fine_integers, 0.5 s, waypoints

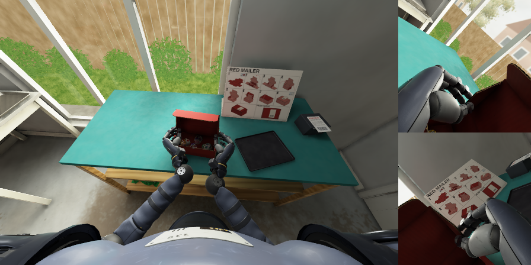R 487 -91 943, 94 32 -16, 34 -92 18, 6, tips 17 37 124, 21 59 127, 4 56 126, -12 57 121, -28 52 110. L 522 107 943, 96 -26 -11, -26 -96 -3, 4, tips 16 -38 124, 22 -58 126, 4 -56 125, -12 -56 121, -27 -52 109. Base. Head 0 53. Camera 125 0 1448, 60 0 -80, 0 -100 0
48716,-9067,94344,-22459,-5823,-19737,553,1712,3704,12408,2103,5940,12737,419,5573,12550,-1236,5677,12092,-2797,5196,10952,52180,10657,94313,22090,-3327,19856,380,1626,-3814,12423,2200,-5803,12629,382,-5586,12546,-1249,-5581,12075,-2706,-5218,10917,0,0,0,0,9208

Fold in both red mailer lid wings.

50054,-8593,96119,-23401,-5434,-18043,934,1716,3557,12413,2114,6094,12661,419,5829,12558,-1236,5857,12092,-2798,5427,10952,53395,10743,96063,23416,-3397,18300,857,1626,-3580,12401,2202,-6042,12623,382,-5803,12537,-1249,-5762,12076,-2708,-5551,10920,4,-5,7,41,9197
